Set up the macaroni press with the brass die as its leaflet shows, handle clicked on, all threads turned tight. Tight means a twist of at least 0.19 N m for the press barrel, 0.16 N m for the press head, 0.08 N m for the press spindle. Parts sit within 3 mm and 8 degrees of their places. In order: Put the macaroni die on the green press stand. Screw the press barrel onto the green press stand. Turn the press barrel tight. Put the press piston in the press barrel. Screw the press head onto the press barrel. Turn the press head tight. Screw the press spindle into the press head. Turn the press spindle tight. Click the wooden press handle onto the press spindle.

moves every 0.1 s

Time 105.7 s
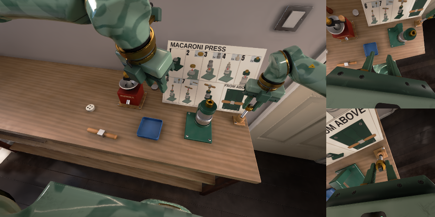C552 R589611335500600500594500465027e618549269 L497564318521594528581500441034e413513311

R483454493500477500500
R474458489499464500500
R470461487499456500500
R468461488499453500500
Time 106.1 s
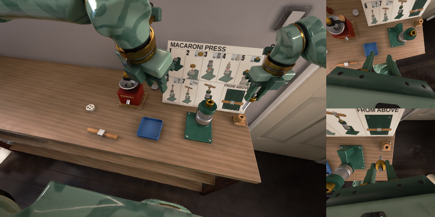C552 R579590331500600501599500514027e618538270 L497564318521594528581500441034e413513311

R468464489499453500500
R469467490499453500500
R471470492499453500500
R472473493499453500500
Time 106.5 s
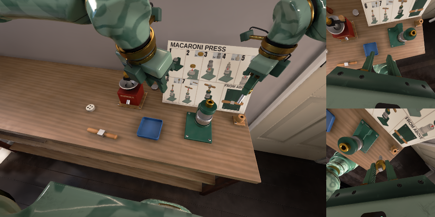C552 R566576327500600500566500575027e615527273 L497564318521594528581500441034e413513311

R473477495499453500500
R474481497499453500500
R475484498500453500500
R475487498500453500500
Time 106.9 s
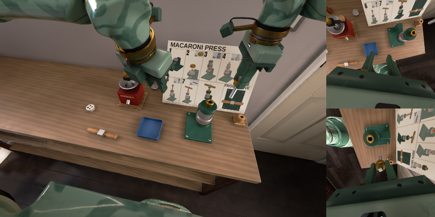C552 R555568325500600500501500600027e609519276 L497564318521594528581500441034e413513311

R476490498500453500500e485491509
R476492498500454500500
R477496497499455500500
R479498496499458499500
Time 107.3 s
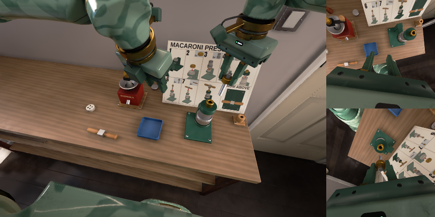C552 R545565324500600500436500577027e602515280 L497564318521594528581500441034e413513311

R483500497500465499500
R487501497500472500500
R491501497500481500500
R494500498500489500500
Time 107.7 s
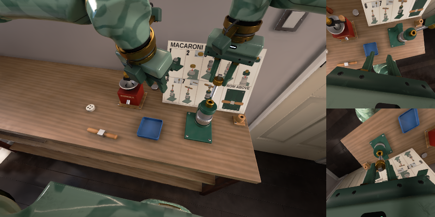C552 R539566323500600500410500543027e598513281 L497564318521594528581500441034e413513311

R497499499500495500500
hold
hold
R501500500500500500500
hold
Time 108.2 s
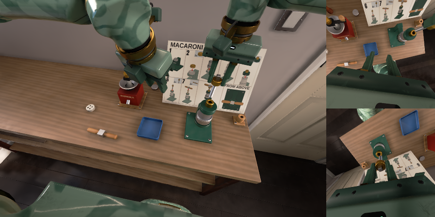C552 R538566323500600500408500538027e598513282 L497564318521594528581500441034e413513311

R500499499
hold
hold
R501503497
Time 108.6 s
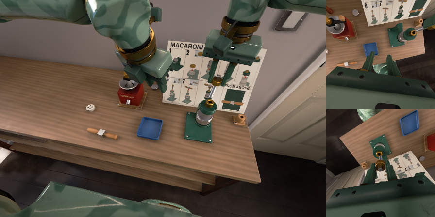C552 R538566323500600500408500538027e598513282 L497564318521594528581500441034e413513311

R502508495500499500500
R502510496
R501509498
R500508499
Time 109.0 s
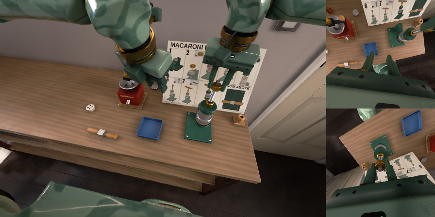C552 R539570322500600500407500538027e599515281 L497564318521594528581500441034e413513311

R500506499
R500503499
hold
hold
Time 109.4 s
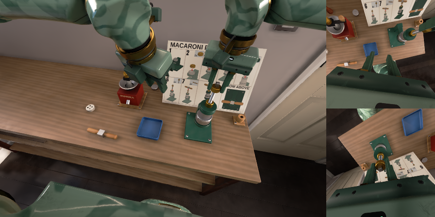C552 R539571322500600500407500538027e600516282 L497564318521594528581500441034e413513311

R499500499500523500500
R498500499500547501500
R498500499501556501500e501512503 Le500500500
R498500499501556501500
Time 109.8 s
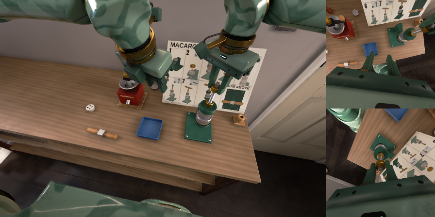C552 R539571322501600500450501586027e600518282 L497564318521594528581500441034e413513311

R498501499501556501500
R498501500501556501500
R498501500502557501500
R498501500502557501500
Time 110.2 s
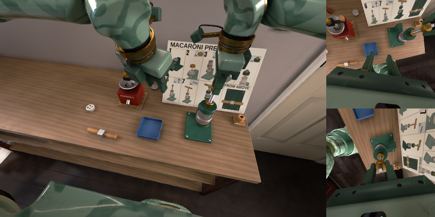C552 R539571322501600499531501595027e599522283 L497564318521594528581500441034e413513311

R498501500502556501500e502516502
R498501500502556501500
R499501500502556501500
R499501500501556501500
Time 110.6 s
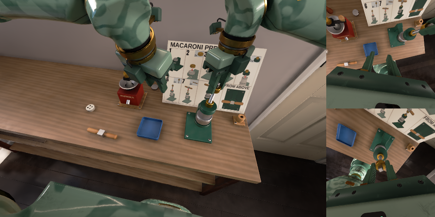C552 R539572322500600500591500540027e600527284 L497564318521594528581500441034e413513311

R499501500501557500500
R499501500501557500500e499516502
R499501500501557500500
R499501499501556500500
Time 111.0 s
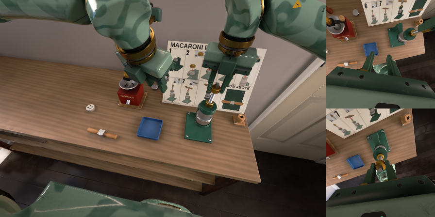C552 R539572322500600499591499458027e599533285 L497564318521594528581500441034e413513311

R499501499501556501500e501509500
R500501499501556501500e501504500
R500501499501557500500e500502500
R499501499501557500500e500503500
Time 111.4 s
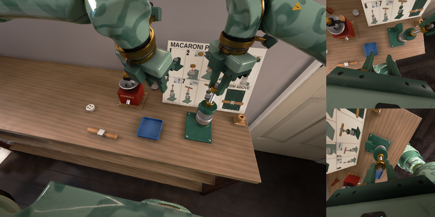C552 R539572322500600499529499404027e599535286 L497564318521594528581500441034e413513311

R499501498501556500500e500502500
R499501498501556500500e500500500
R499501498501556500500
R499501498501552500500
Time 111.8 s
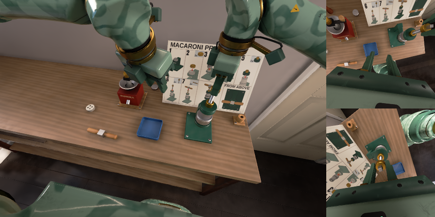C552 R539572322500600499448500414027e599536286 L497564318521594528581500441034e413513310

R499501498501533500500
R499501498501512500500
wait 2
R500499499500500500500
hold
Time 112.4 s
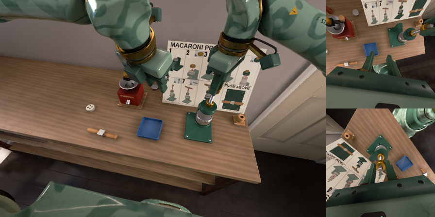C552 R539572322500600499432500426027e598538286 L497564318521594528581500441034e413513311

hold
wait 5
R500499499500500500511
hold
hold
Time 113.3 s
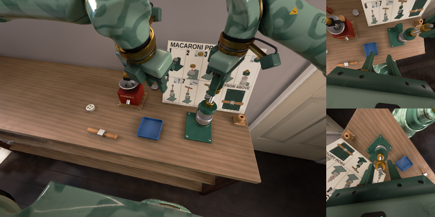C552 R539572322500600499432500426038e598538286 L497564318521594528581500441034e413513311

R500500500500485500500e502491499
R499501500500462500500
R499500500500448500500
R500499500500445500500
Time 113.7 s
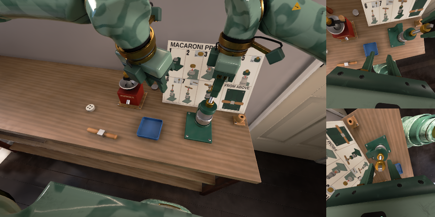C552 R539572322500600500474500403038e599533285 L497564318521594528581500441034e413512311

R500499500500444500500
R500499500500444500500
R500499500500444499500
R500499499500444499500
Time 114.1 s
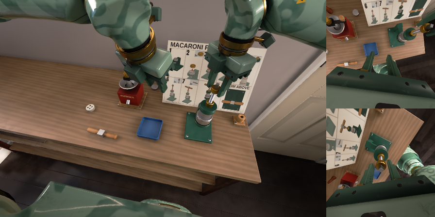C552 R539572322500600500555500416038e600527284 L497564318521594528581500441034e413512311

R500499499499444499500
R500499500499444500500
R500499500499444500500
R501499500500445500500
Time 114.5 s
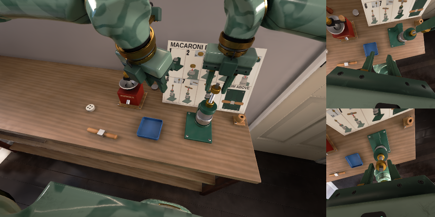C552 R539572322500600500597500476038e600522283 L497564318521594528581500441034e413512311

R500499500500444500500
R500499500500444499500
R500499499500444499500
R500499499499444499500
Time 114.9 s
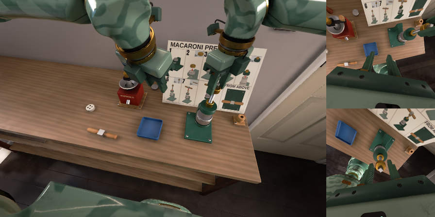C552 R539572322500600500576500565038e600518282 L497564318521594528581500441034e413512311

R500499500499444500500
R500499500500445500500
R500500499500444499500e500497499
R500499499499444499500
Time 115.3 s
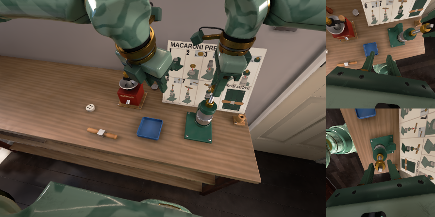C552 R539572322500600500502500600038e600515281 L497564318521594528581500441034e413512311

R500499500499444499500
R500499500499444499500
R500500499499444499500
R500499500500444500500
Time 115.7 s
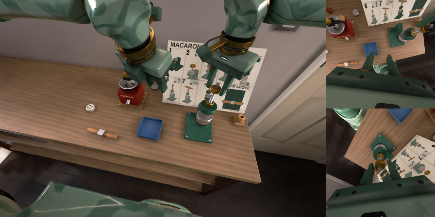C552 R539572322500600500427500568038e599512281 L497564318521594528581500441034e413512311

R500499500500444500500
R500499499499444499500
R500500499499459499500
R500500500500482500500
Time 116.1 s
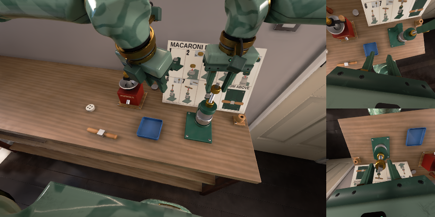C552 R539572322500600500400500503038e599510280 L497564318521594528581500441034e413512311

R500499500500496500500
hold
R500500499500500500475
hold
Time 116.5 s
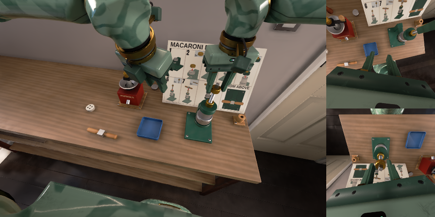C552 R539572322500600500400500495035e599510280 L497564318521594528581500441034e413512311

hold
hold
R500500500500501500500
R500500500500515500500
R500500500501537500500
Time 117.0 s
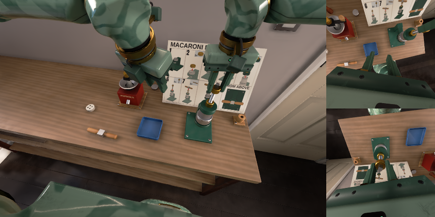C552 R539572322500600500401500511027e598510280 L497564318521594528581500441034e413512311

R500500500501552501500
R500500500501556501500
R499500500501556501500
R499500500501556501500
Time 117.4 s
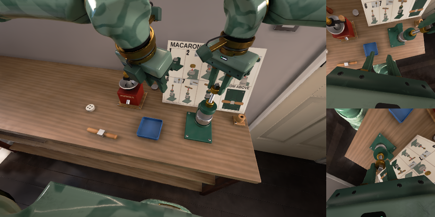C552 R539572322501600499442501582027e599512281 L497564318521594528581500441034e413512311

R499500500502556501500
R499500500502555501500e503510502
R499501500502555501500
R499501501502556501500
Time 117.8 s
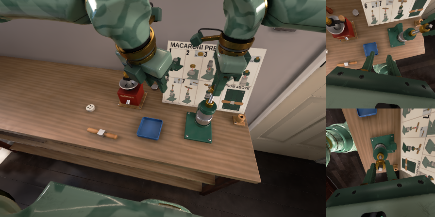C552 R539573322501600499512501599027e599516282 L497564318521594528581500441034e413513311

R499501501502556501500
R499501501502556501500
R499501501502556501500
R499501502502556500500
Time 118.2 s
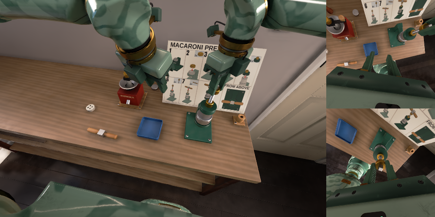C552 R539573322500600499588501548027e600519283 L497564318521594528581500441034e413513311

R499501502502556500500
R500501502502556500500
R500501502502556500500
R500501502502556500500e500514503
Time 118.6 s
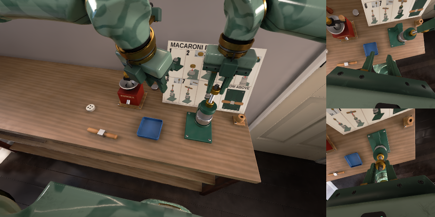C552 R539573322500600499594500466027e600523283 L497564318521594528581500441034e413513311

R500501501502556500500
R500501501501556500500
R500501501501556501500
R500502501502556501500
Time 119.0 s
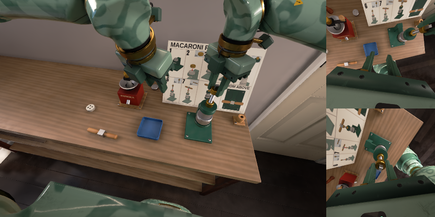C552 R539573322500600499537499407027e600528284 L497564318521594528581500441034e414513311

R500502501502556500500
R501502501501556500500
R501502500501556501500
R500502500502556501500
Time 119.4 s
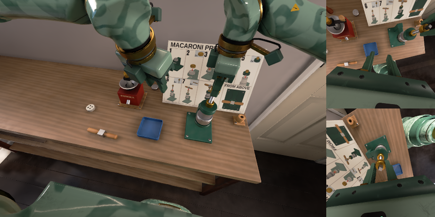C552 R539573322500600499455499411027e600533285 L497564318521594528581500441034e414513311

R500502500501542500500
R500501499501519500500
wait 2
R500499499500500500500
hold
